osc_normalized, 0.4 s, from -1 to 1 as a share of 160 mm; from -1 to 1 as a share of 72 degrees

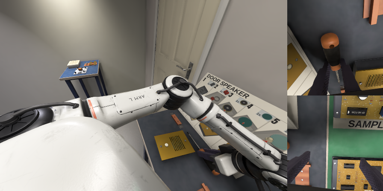R 345 -225 129, 0 0 -100, -51 -86 0, 128. L 462 8 20, 22 45 -87, -89 46 1, 26. Base. Camera 128 63 515, 53 58 -62, 73 -68 0

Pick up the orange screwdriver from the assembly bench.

[0.000, 0.000, 0.000, 0.000, 0.000, 0.000, -1.00, -0.010, 0.021, 0.251, -0.029, 0.015, 0.017, 1.00, 0.000, 0.000, 0.000]
